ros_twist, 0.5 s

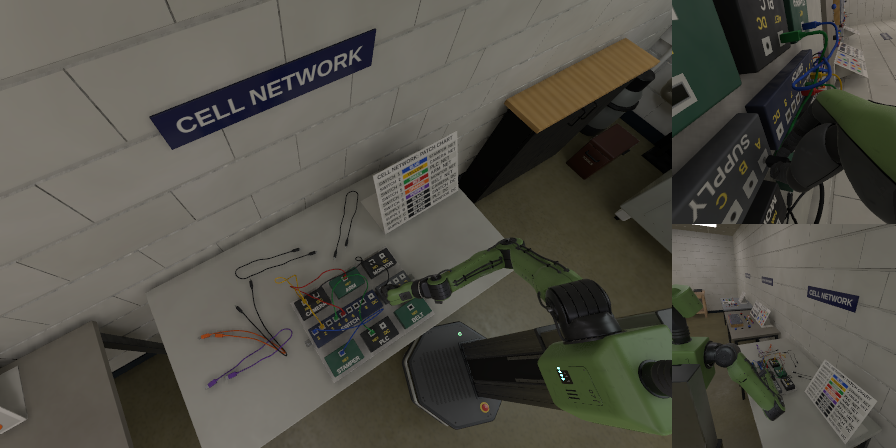R 420 -377 918, 29 -62 -73, 89 46 -3, 0, tips 16 37 124, 16 57 125, 6 45 63, -10 43 56. Base. Camera 684 -134 2116, -10 -41 -91, -98 19 2

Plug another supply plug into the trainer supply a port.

twist: {linear: {x: -0.001, y: -0.003, z: -0.014}, angular: {x: -0.01, y: 0.00, z: 0.01}}
gripper: {position: 0.000}
thumb: {thumb_x: 0.000, thumb_y: 0.000, thumb_z: 0.000}
index: {index_x: 0.000, index_y: 0.000, index_z: 0.000}
middle: {middle_x: 0.000, middle_y: 0.000, middle_z: 0.000}
ring: {ring_x: 0.000, ring_y: 0.000, ring_z: 0.000}
cmd_vel: {linear: {x: 0.000, y: 0.000}, angular: {z: 0.000}}
